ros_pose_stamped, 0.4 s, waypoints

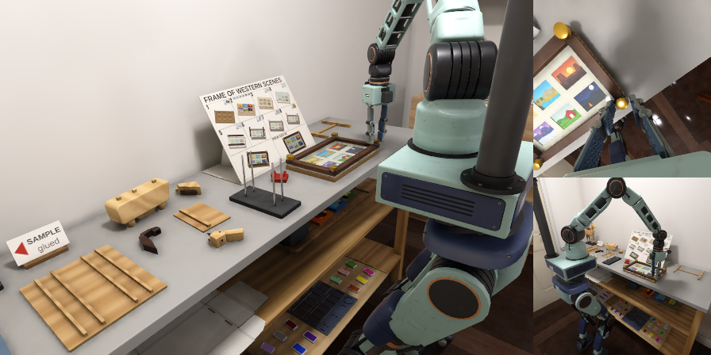R 368 -393 64, 0 0 -100, -38 -92 0, 34. Base. Camera -167 747 477, 63 -66 -41, -74 -66 -6
pose: {position: {x: 0.3675, y: -0.3933, z: 0.0642}, orientation: {x: 0.981, y: -0.194, z: -0.002, w: 0.000}}
gripper: {position: 0.0336}
base: {forward: 0.0000, left: 0.0000, turn_left: 0.000}

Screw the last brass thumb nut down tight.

pose: {position: {x: 0.3677, y: -0.3937, z: 0.0645}, orientation: {x: 0.962, y: 0.274, z: 0.001, w: -0.001}}
base: {forward: 0.0000, left: 0.0001, turn_left: 0.000}
